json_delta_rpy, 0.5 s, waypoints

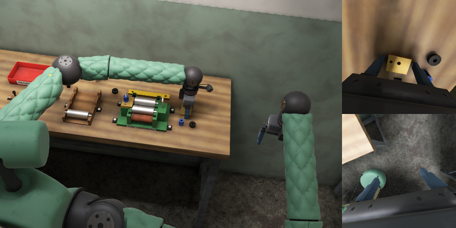R 510 -714 235, 0 0 -100, 0 -100 0, 110. L 771 -355 16, 0 0 -100, -99 -13 0, 76. Base. Camera -305 -482 1228, 64 12 -76, 25 -97 6

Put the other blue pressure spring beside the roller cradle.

{"right": {"position": {"x": 0.1, "y": 0.1, "z": 0.0}, "rotation": {"roll": 0.0, "pitch": -0.1, "yaw": 0.0}}, "left": {"position": {"x": -6.8, "y": 17.5, "z": 70.9}, "rotation": {"roll": 0.0, "pitch": 0.1, "yaw": 0.1}, "grip": 0.42}}
